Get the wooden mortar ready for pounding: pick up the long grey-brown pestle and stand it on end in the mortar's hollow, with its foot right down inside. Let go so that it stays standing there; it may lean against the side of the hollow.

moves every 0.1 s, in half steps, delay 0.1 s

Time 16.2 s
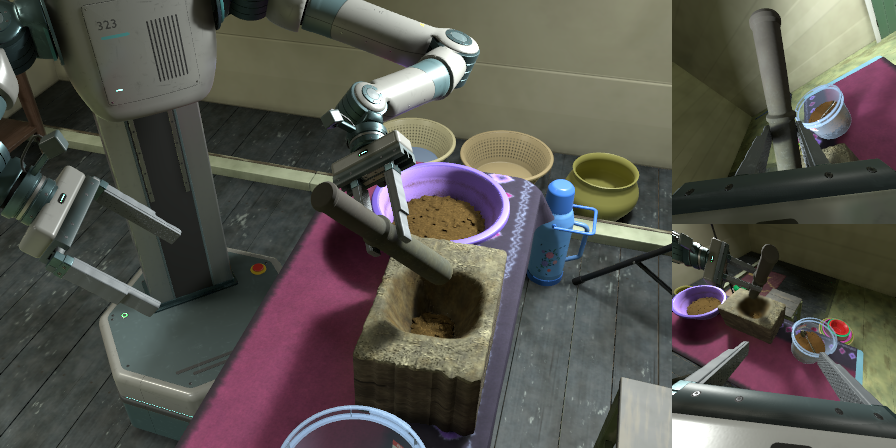C540 R435658417574568499498501400128e329670445 L511673441511534406417556510044e550662574

L498514537481510490500e428652563
L494516540481512488500e425636569
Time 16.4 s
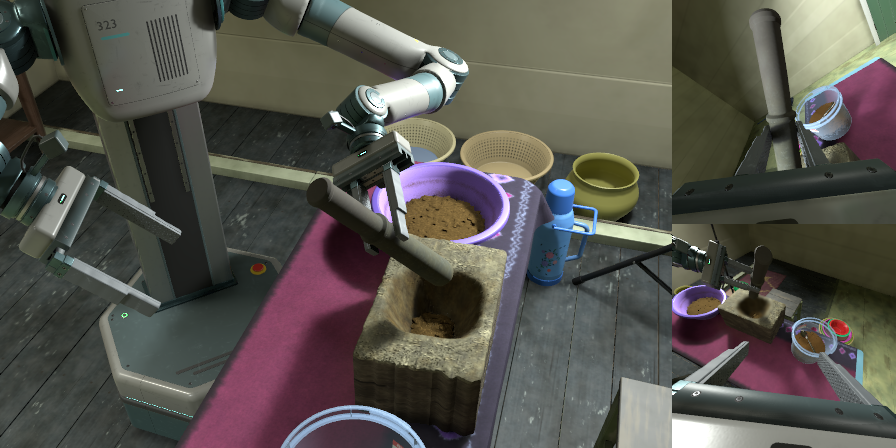C540 R435658417574568499498501400128e329670445 L511674444510529405419558510044e546674578

L489522545476514485500e423622580
L485532552473518481500e425602596
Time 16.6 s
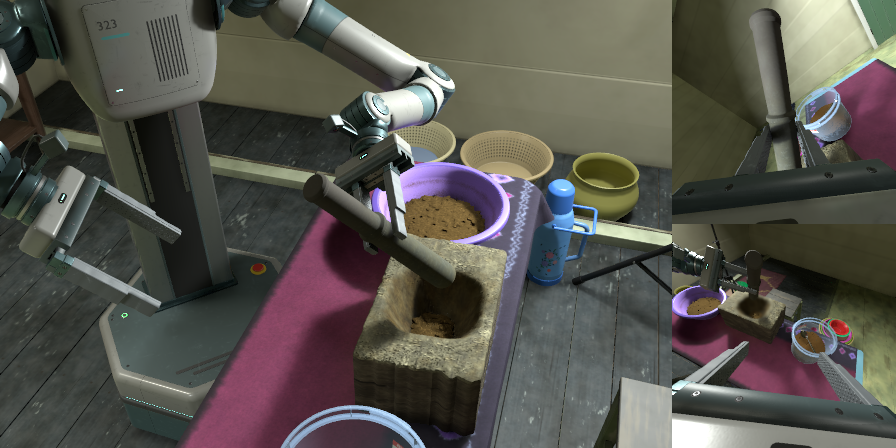C540 R435658417574568499498501400128e329670445 L510676447507524403421561510044e540685583

L482550559471522478500e428586612
L481568563470526474500e434566619
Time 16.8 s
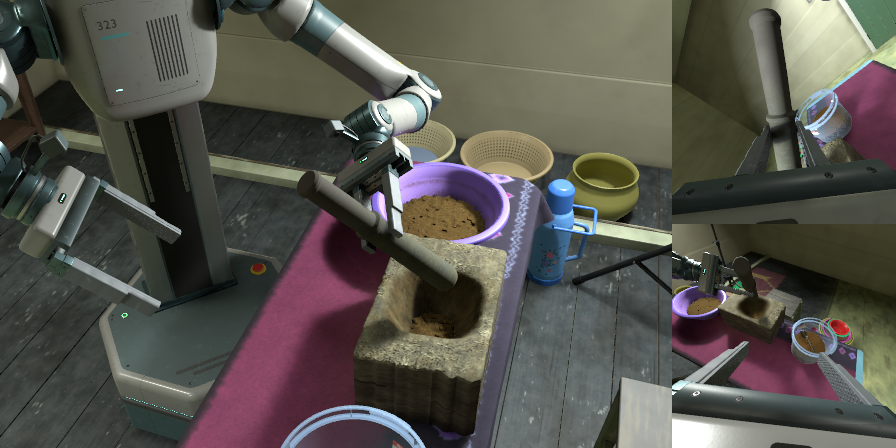C540 R435658417574568499498501400128e329670445 L509679451502517401425566509044e534694591

L484586559472524475500e443548606
L490600549477520480500e454534581
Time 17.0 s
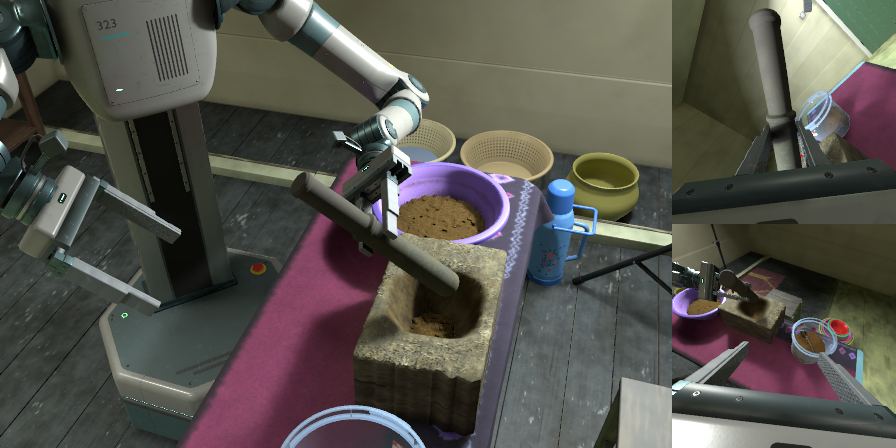C540 R435658417574568499498501400128e329670445 L508685456496508400431572509044e529700601

L495600534485512487500e464524553
L500590518e473520526
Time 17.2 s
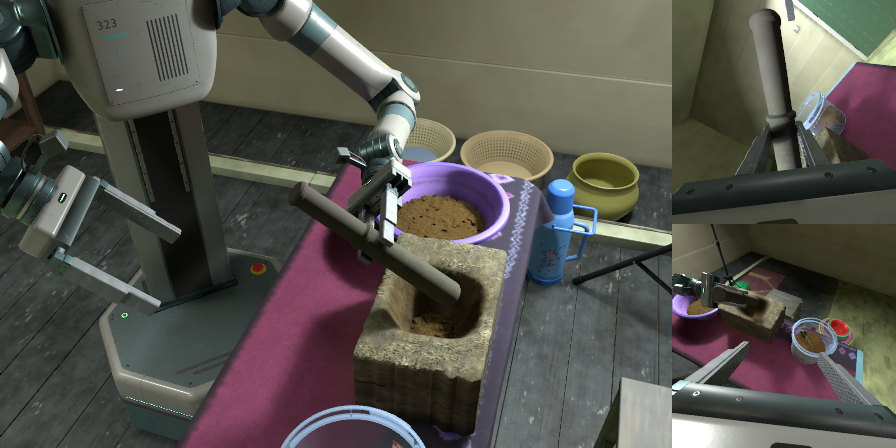C540 R435658417574568499498501400128e329670445 L507693460490502401436576508044e525703609

L500564508e481514508
L498536502e490510500
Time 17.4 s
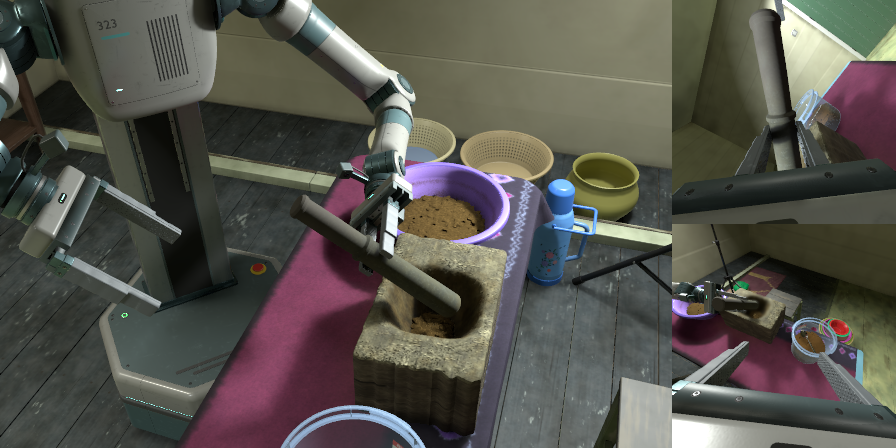C540 R435658417574568499498501400128e329670445 L507701461489500401437577507044e522705612

Le495504497
hold
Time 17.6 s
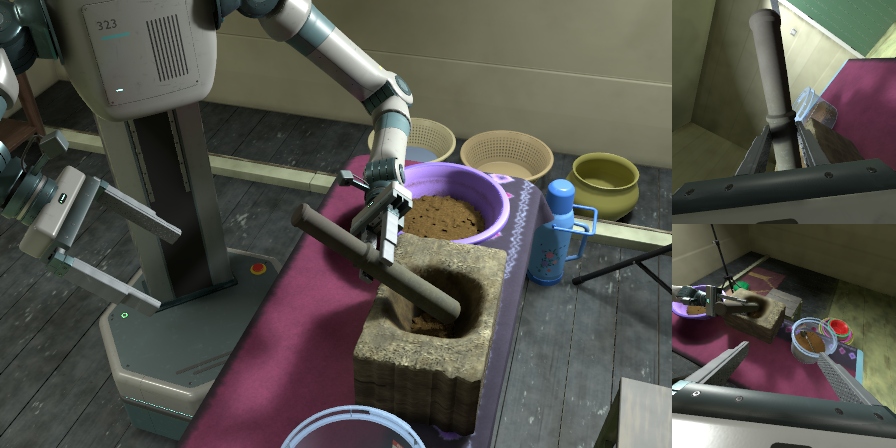C540 R435658417574568499498501400128e329670445 L507704461489501401437577508044e521706613

hold
hold
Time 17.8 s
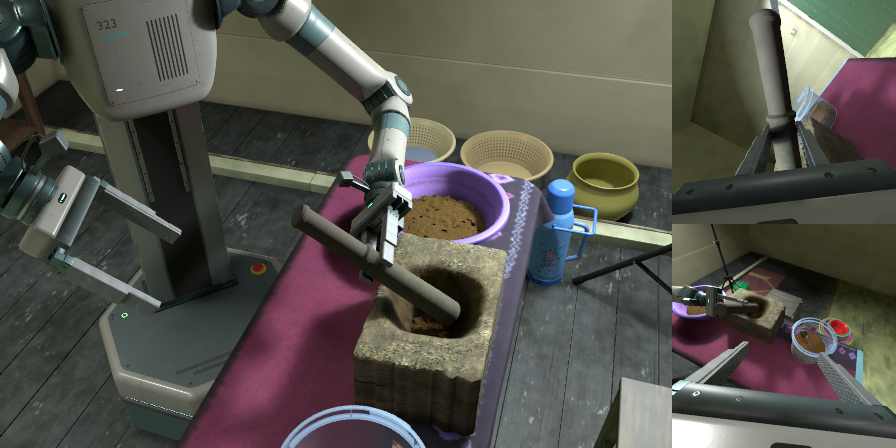C540 R435658417574568499498501400128e329670445 L507704461489501401437577508044e521706613

L503502495498500498500
L508510488
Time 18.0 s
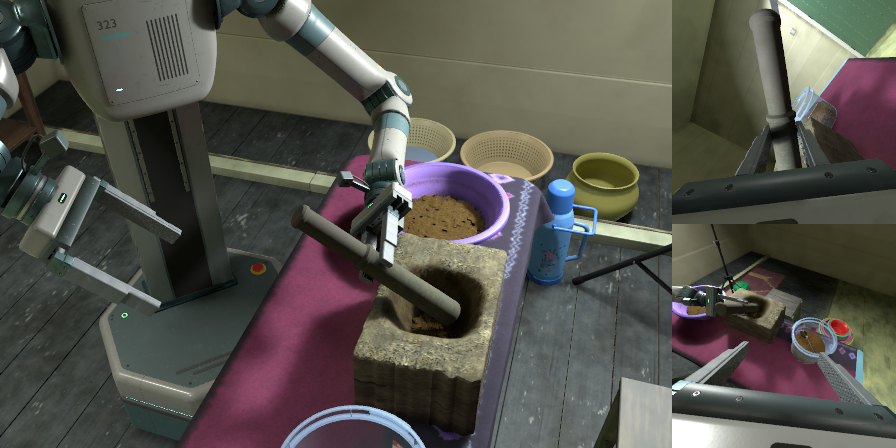C540 R435658417574568499498501400128e329670445 L507704461489501401437577508044e521706613

L512518487
L513520493498500498500
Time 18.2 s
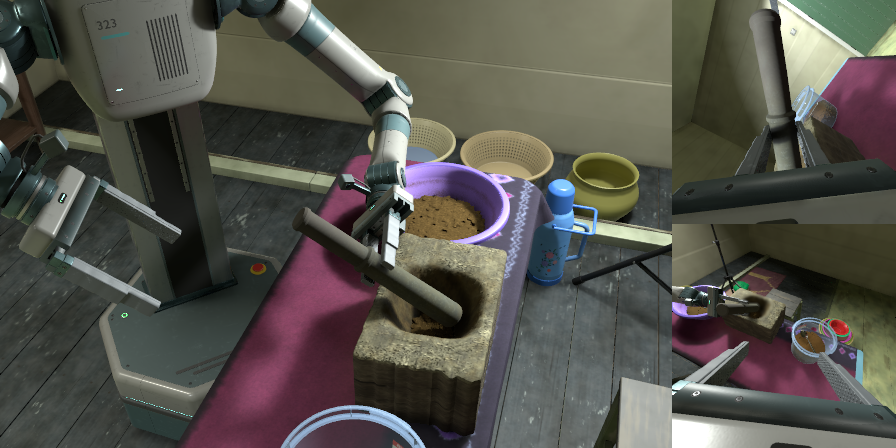C540 R435658417574568499498501400128e329670445 L508705460489500401437578507044e521706612

L512516497
L508508500
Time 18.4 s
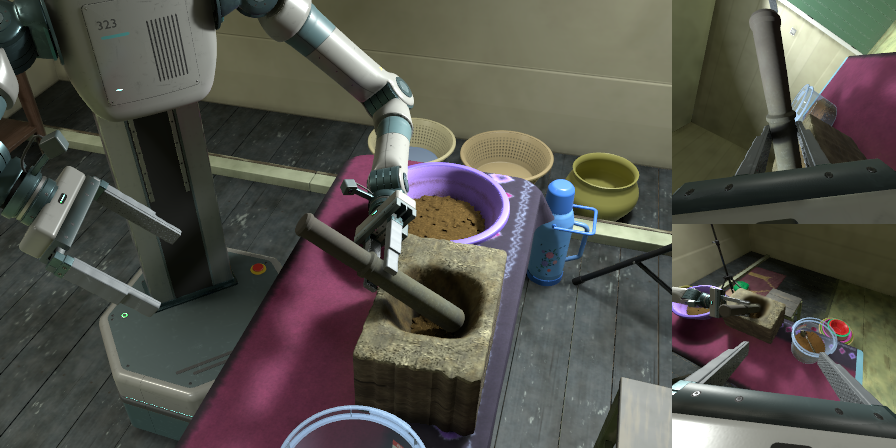C540 R435658417574568499498501400128e329670445 L509708459489500401438578507044e521706611

hold
hold
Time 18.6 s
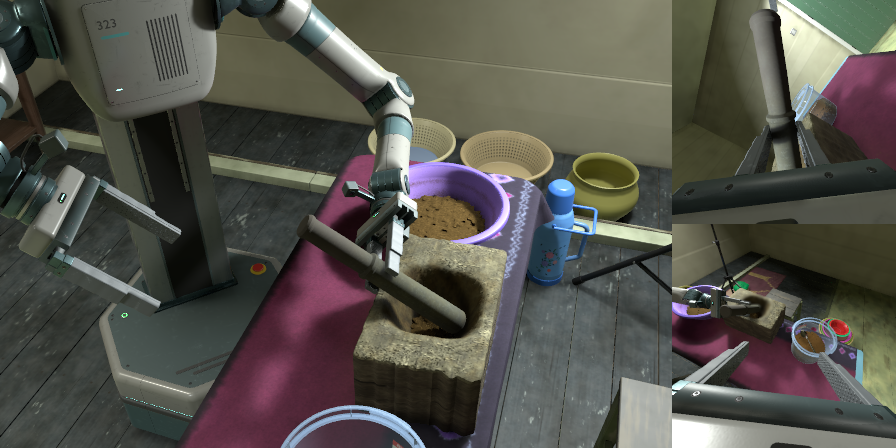C540 R435658417574568499498501400128e329670445 L509708459489499401438578507044e522705611

hold
hold
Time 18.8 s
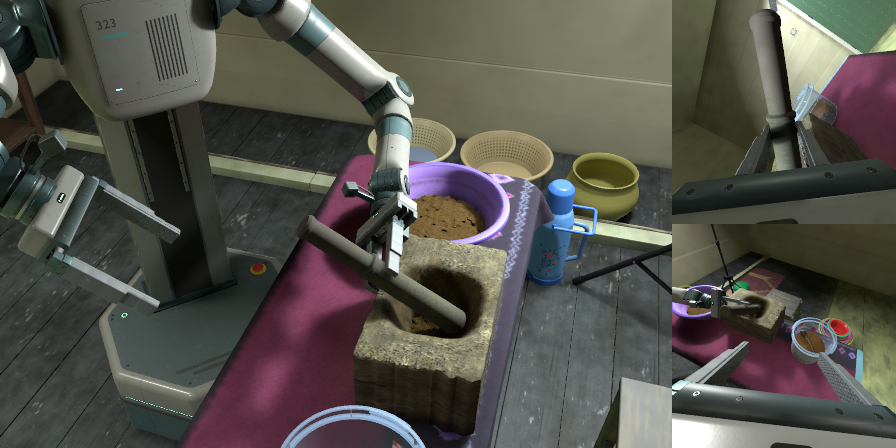C540 R435658417574568499498501400128e329670445 L509708459489499401438578506044e522705611

L498502502
L495504503
L492508502500500502500
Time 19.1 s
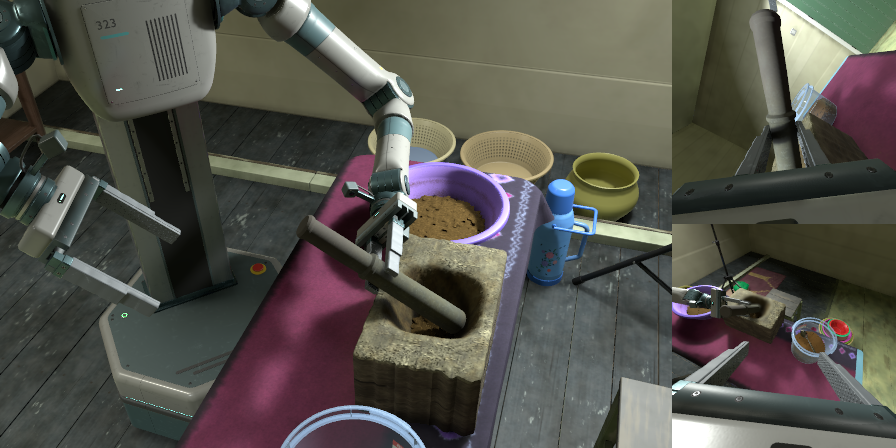C540 R435658417574568499498501400128e329670445 L509708459489499401438578506044e522705611

L490510502501500506500
L492508502502500510500
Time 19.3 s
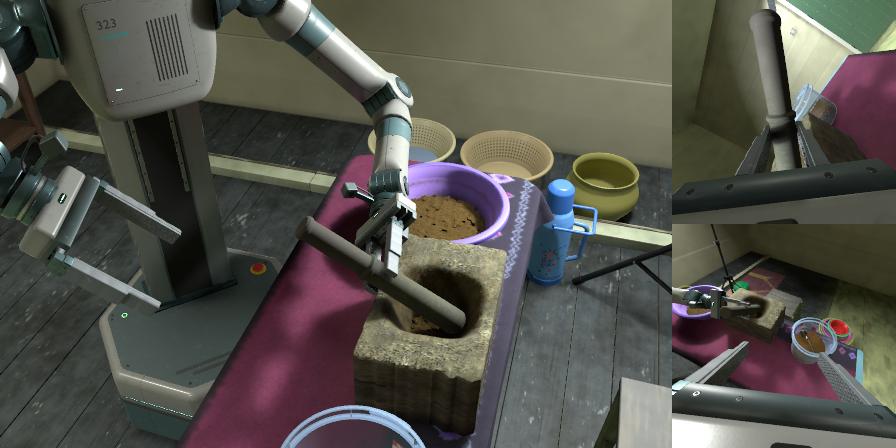C540 R435658417574568499498501400128e329670445 L509709459489499401438578506044e521706611

L495506503503500514500
L497502503501500514500
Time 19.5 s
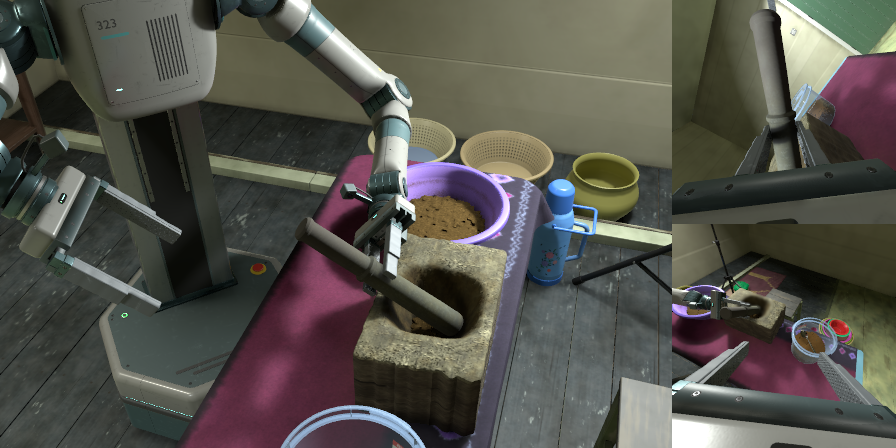C540 R435658417574568499498501400128e329670445 L508710459489500401436577507044e520707611

L498502502501500512500
L496502501
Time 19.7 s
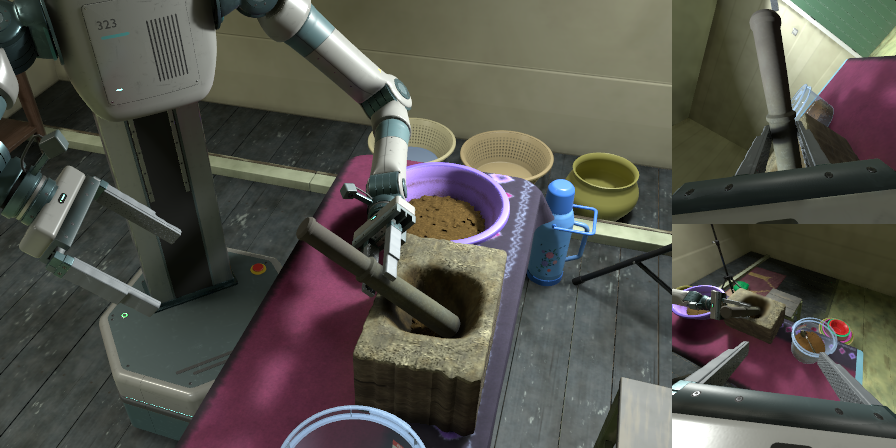C540 R435658417574568499498501400128e329670445 L508710459489500401433574507044e520707611

L496504501500500502500
hold
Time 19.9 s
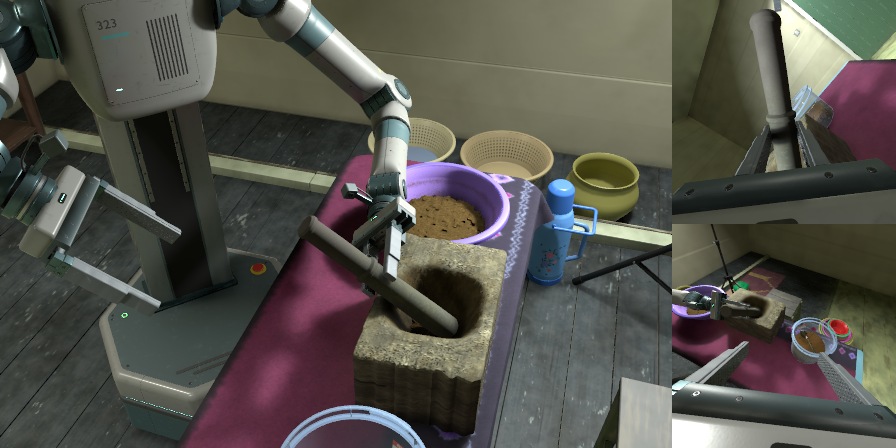C540 R435658417574568499498501400128e329670445 L508711459489499401432573507044e520707611

hold
hold
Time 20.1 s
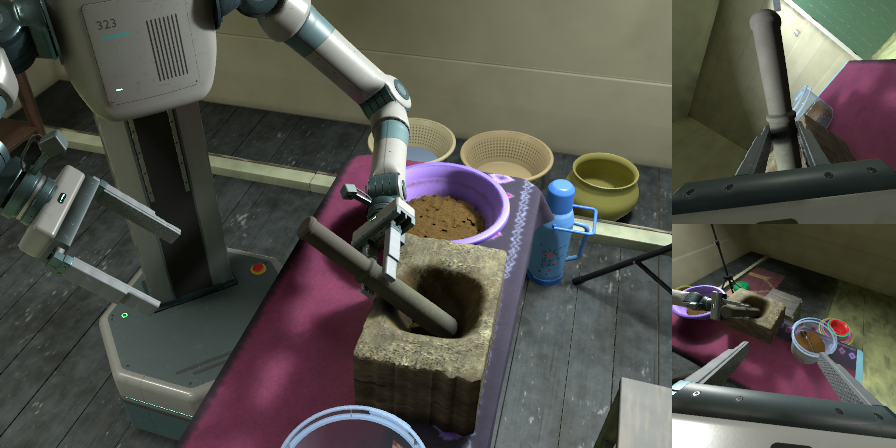C540 R435658417574568499498501400128e329670445 L508711459489500401432573507044e520707611

hold
hold
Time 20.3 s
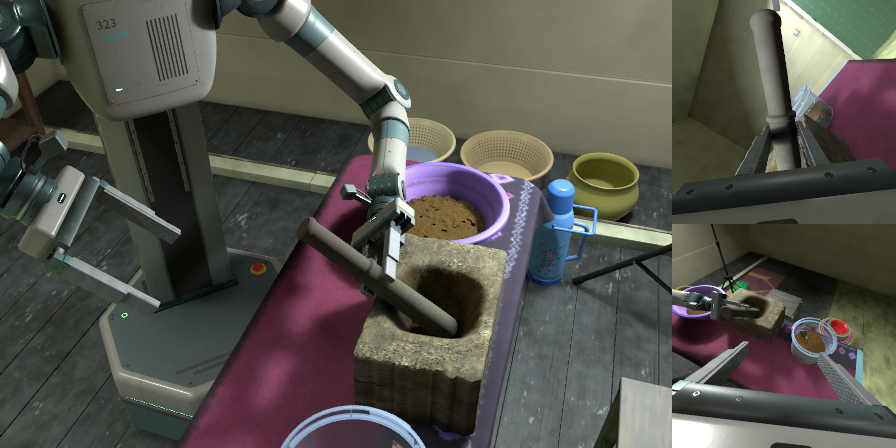C540 R435658417574568499498501400128e329670445 L508711459489500401433573507044e520707611

L497498503499500496500
L495498503498500492500
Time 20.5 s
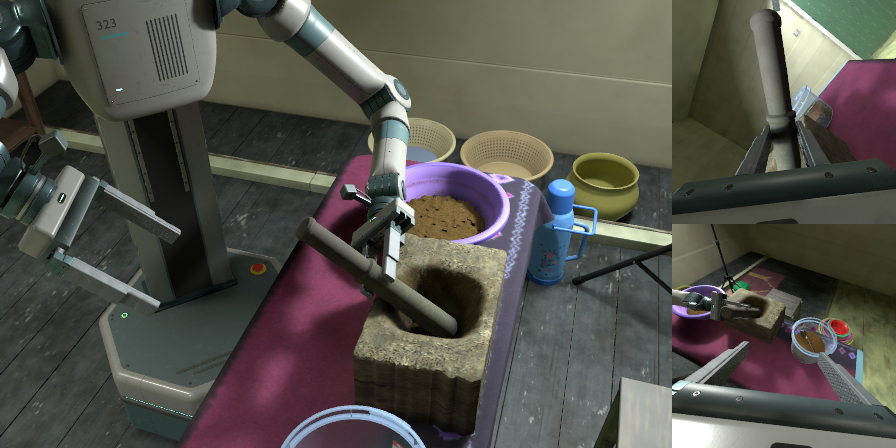C540 R435658417574568499498501400128e329670445 L508711459489500401433573508044e520707611

L495500503
L498498502
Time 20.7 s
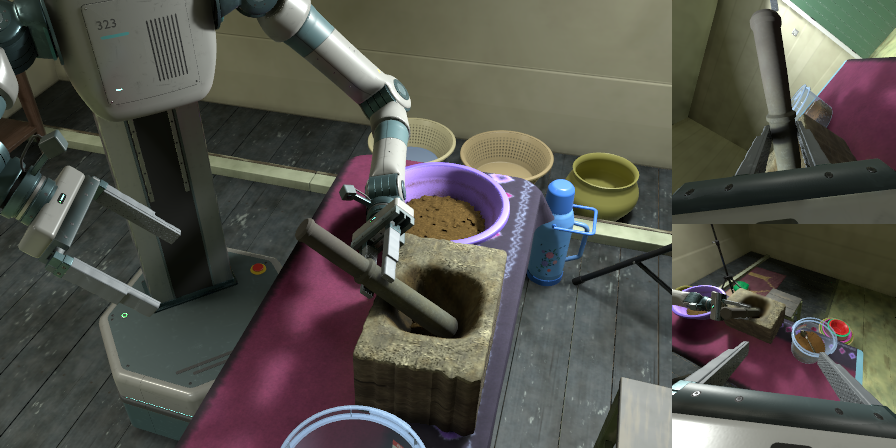C540 R435658417574568499498501400128e329670445 L507711459489500401434575507044e520707611

hold
hold
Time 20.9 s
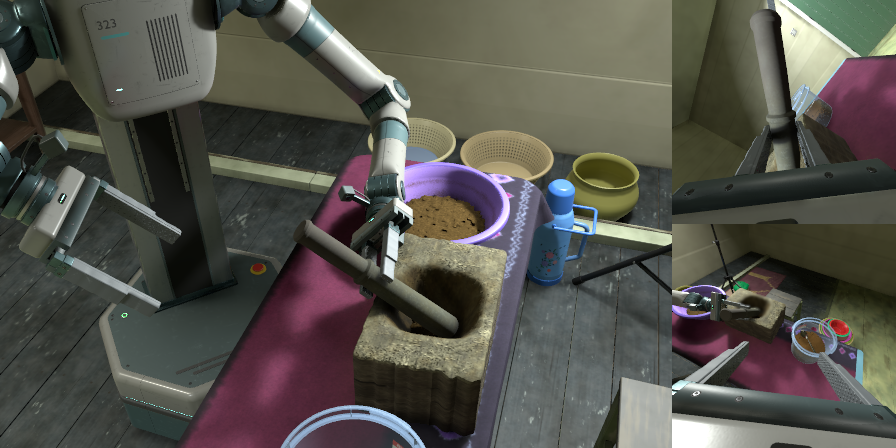C540 R435658417574568499498501400128e329670445 L507712459488500401435576508044e520707611

hold
L500498500
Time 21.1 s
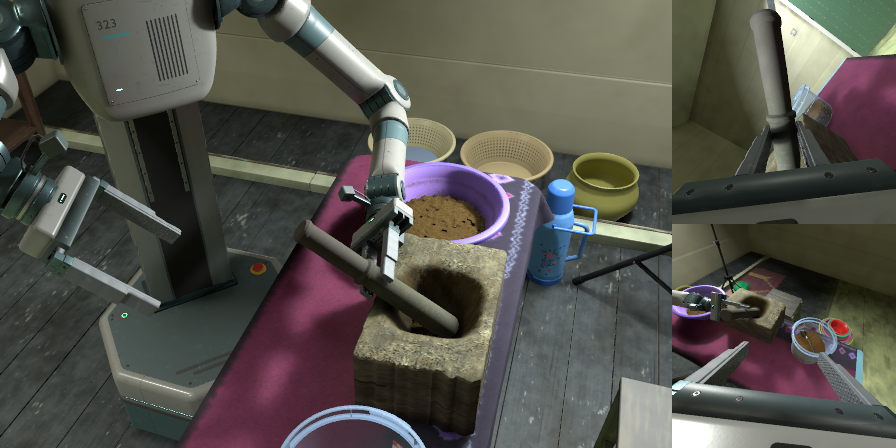C540 R435658417574568499498501400128e329670445 L507712459489500401435576507044e519707611

hold
hold
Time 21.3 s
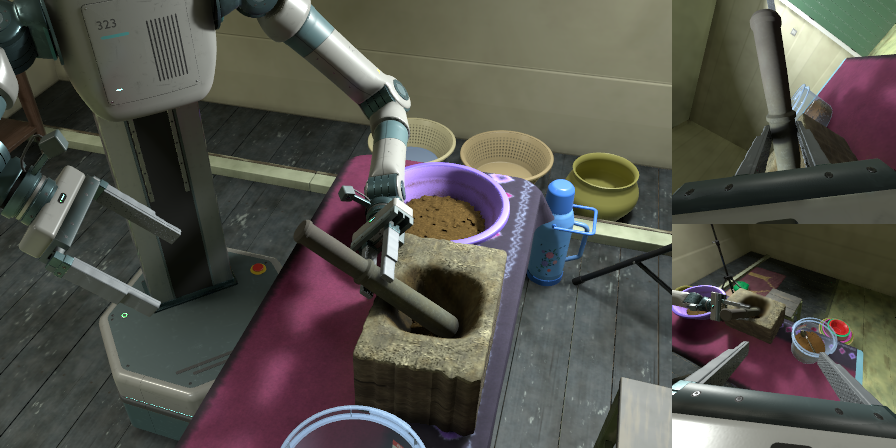C540 R435658417574568499498501400128e329670445 L507712459489500401435576507044e520707611

hold
L500498502500500502510
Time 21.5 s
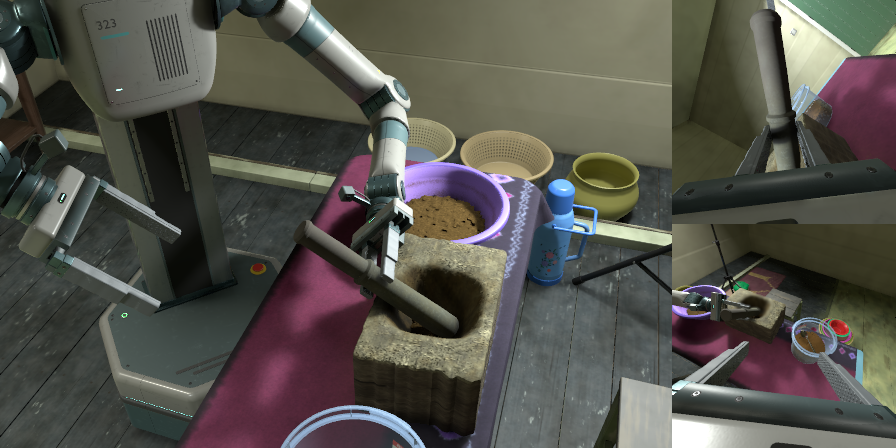C540 R435658417574568499498501400128e329670445 L507712459489500401435576507044e519707611

L500498502500500502503
hold
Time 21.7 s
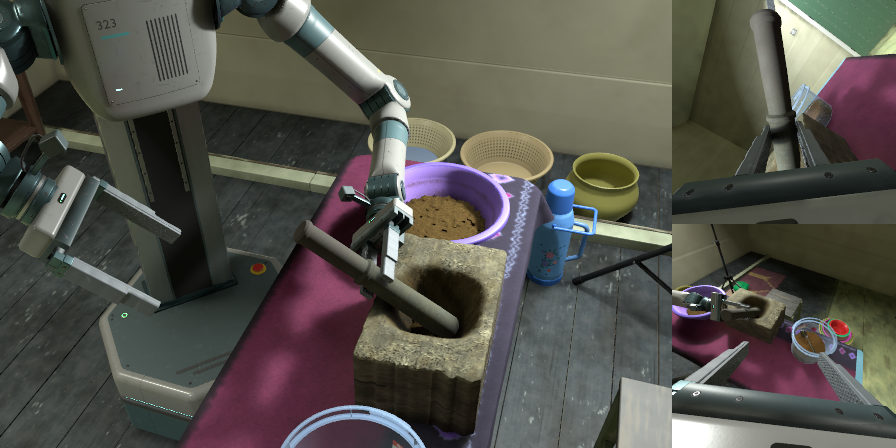C540 R435658417574568499498501400128e329670445 L507712459489500401435576507053e520707611

hold
L500496500498500500500
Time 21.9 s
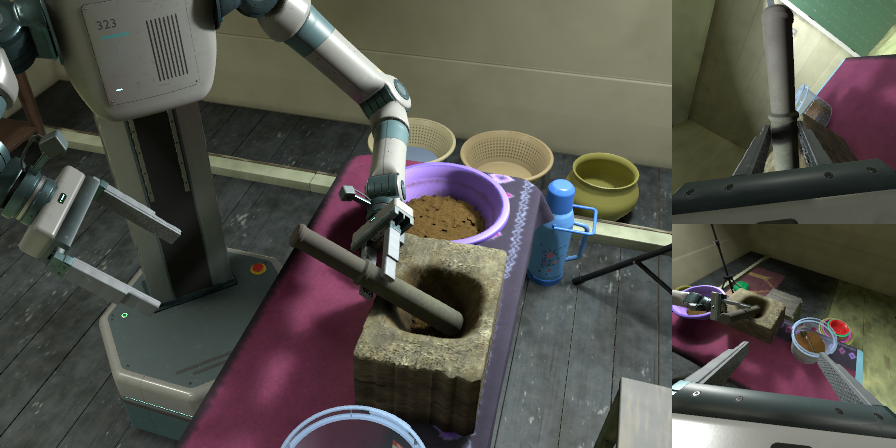C540 R435658417574568499498501400128e329670445 L507712459488501401435576508048e520707611

hold
hold
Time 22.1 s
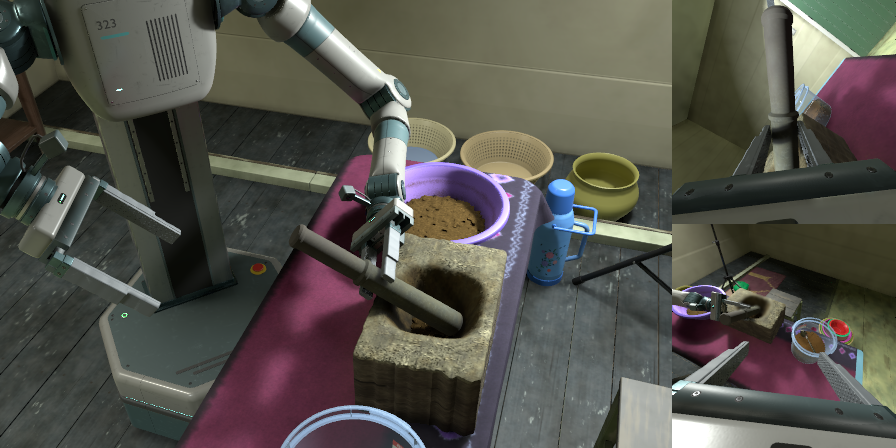C540 R435658417574568499498501400128e329670445 L507712459488501401435576508048e520707611

hold
hold
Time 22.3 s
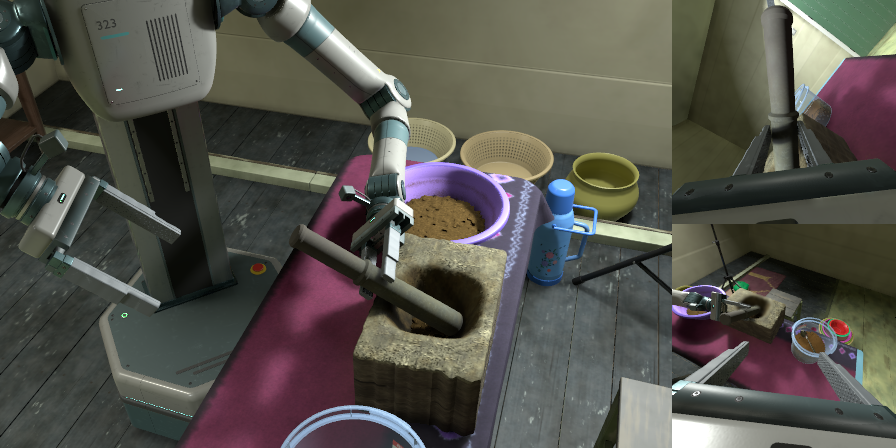C540 R435658417574568499498501400128e329670445 L507712459488501401435576508048e520707611

hold
L500498502498500500460
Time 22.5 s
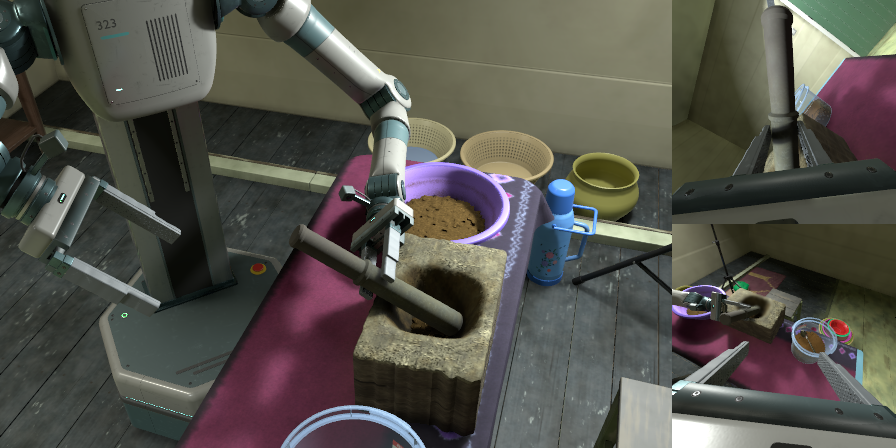C540 R435658417574568499498501400128e329670445 L507712459488501401435576508048e520707611

L500498502498500500460
L500498502498500500490
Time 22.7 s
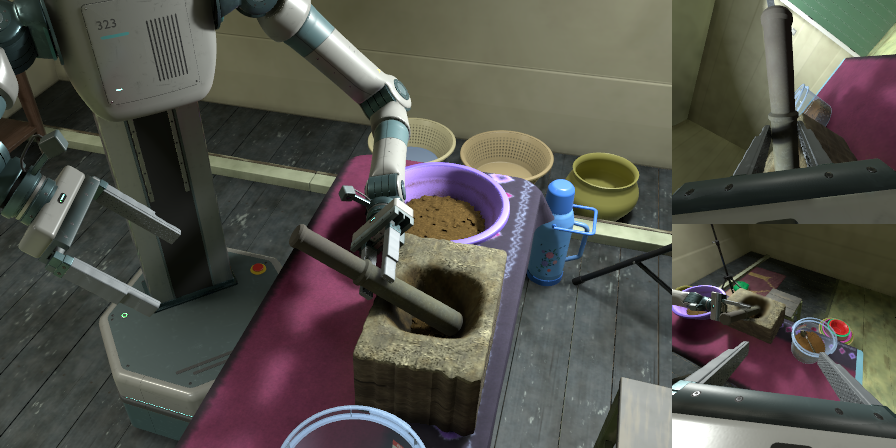C540 R435658417574568499498501400128e329670445 L507712459488500401435576508045e520707611

L500498502498500500490
L500498502498500500490
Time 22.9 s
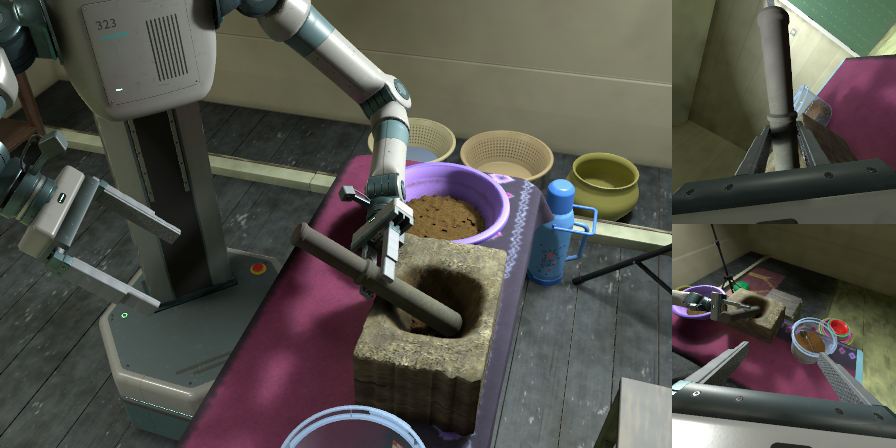C540 R435658417574568499498501400128e329670445 L507712459488500401435576508044e520707611

hold
hold
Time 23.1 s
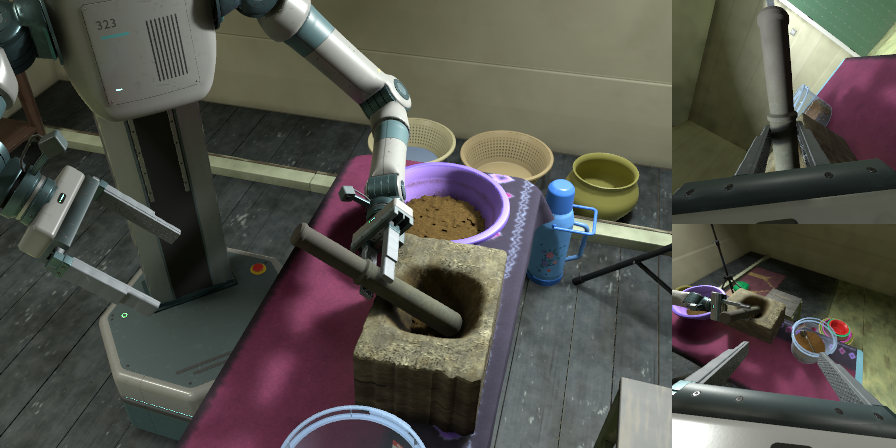C540 R435658417574568499498501400128e329670445 L507712459488500401435576508044e520707611

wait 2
L498498502498500500500
L497498503500500498500
L498498502
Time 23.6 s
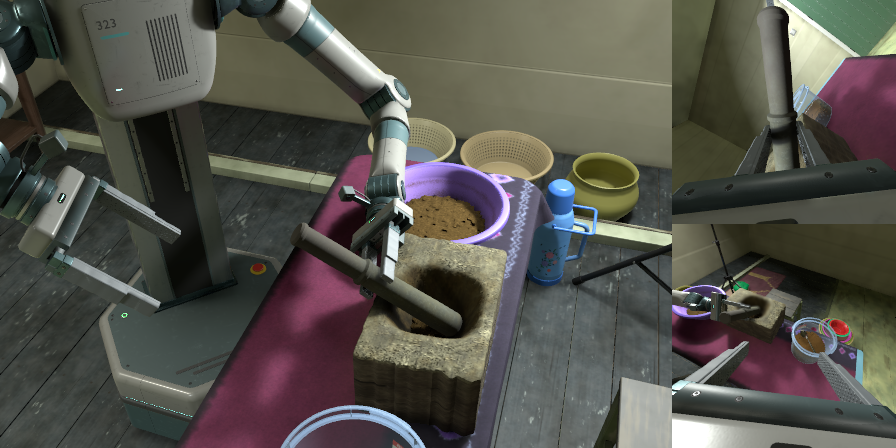C540 R435658417574568499498501400128e329670445 L507712459488500401436576508044e520707611

L502500502
hold
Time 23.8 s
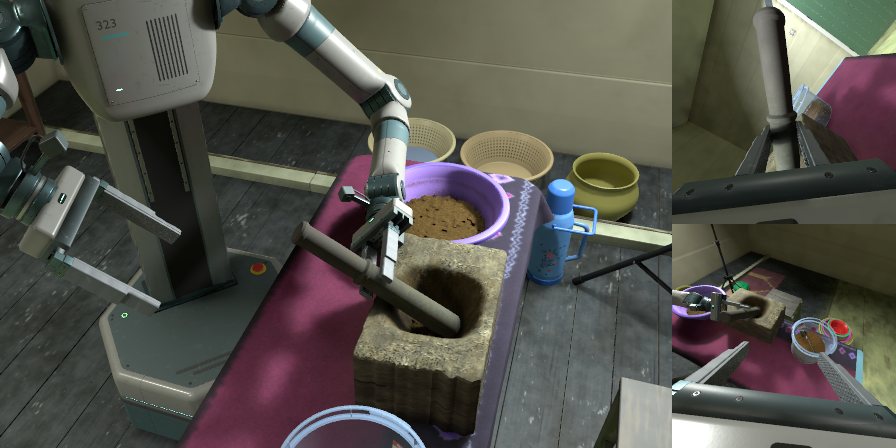C540 R435658417574568499498501400128e329670445 L507712459488500401436577508043e520707611

hold
hold
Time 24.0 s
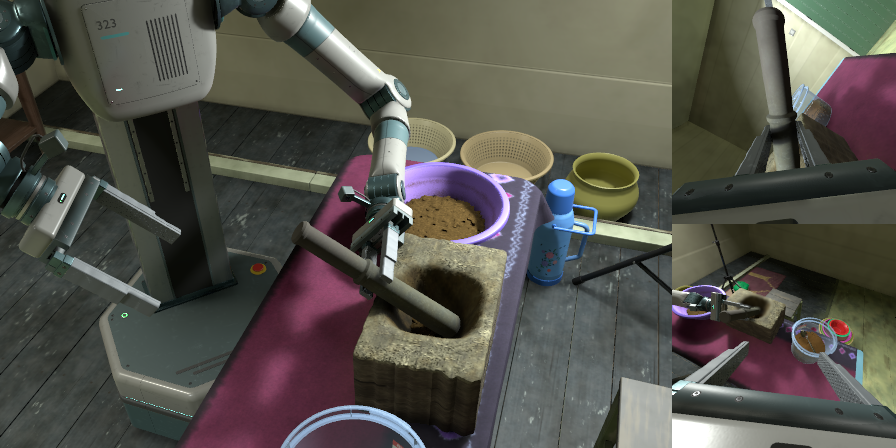C540 R435658417574568499498501400128e329670445 L507712459488500401436577508043e520707611

hold
L500500502
L500498502498500502500
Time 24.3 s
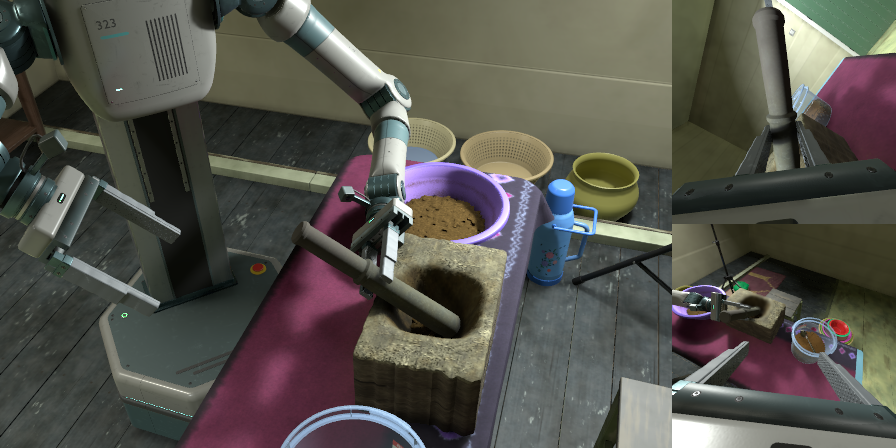C540 R435658417574568499498501400128e329670445 L507712459488500401436577508043e520707611

L502496502500500508500
L504492501501500514500
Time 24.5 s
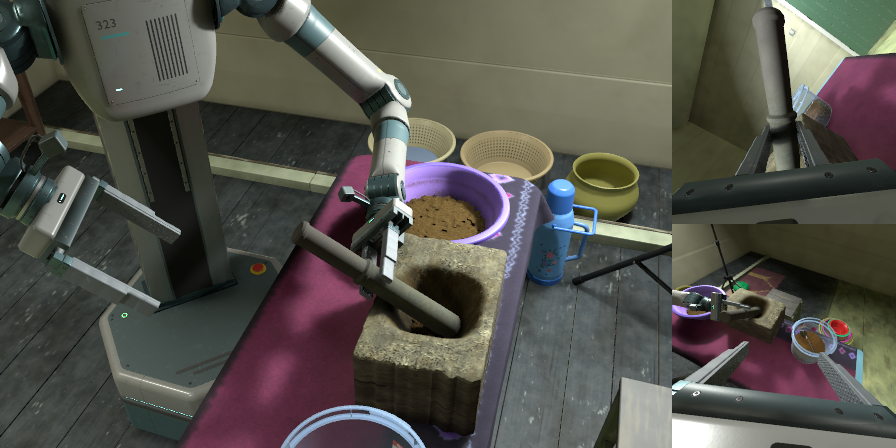C540 R435658417574568499498501400128e329670445 L507712459488500401436577508043e520707611

hold
L500496500499498504500
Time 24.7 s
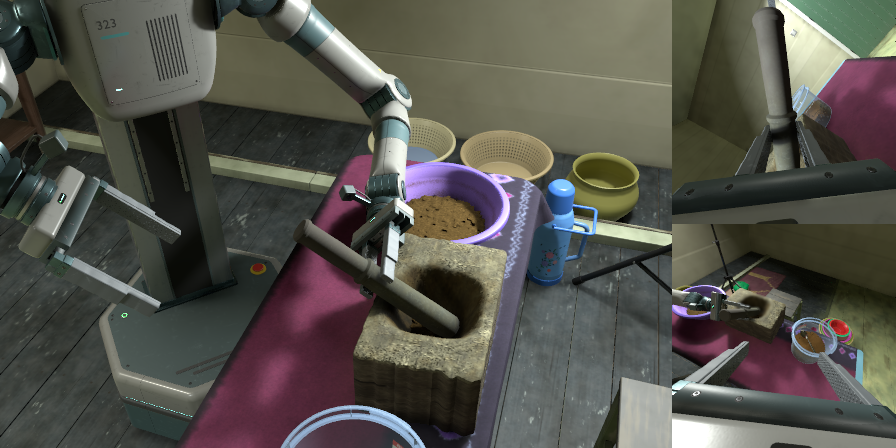C540 R435658417574568499498501400128e329670445 L507712459488500401434574508043e520707611

L500500500
L502502502
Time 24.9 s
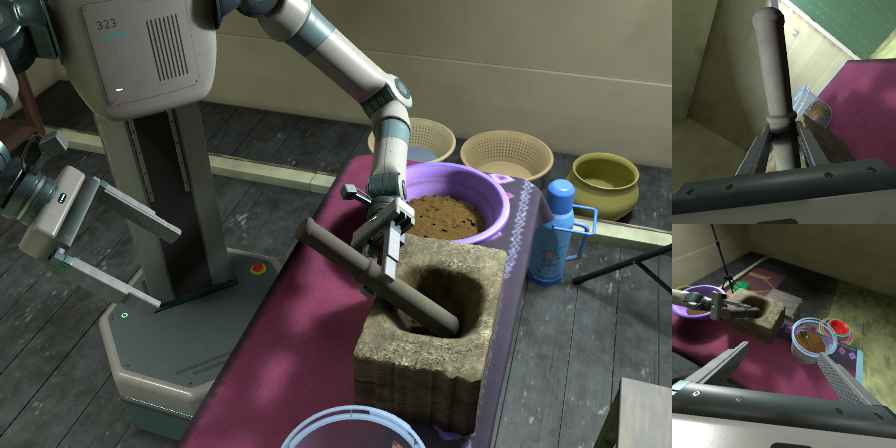C540 R435658417574568499498501400128e329670445 L507711459488500401433574508043e520706611

hold
hold
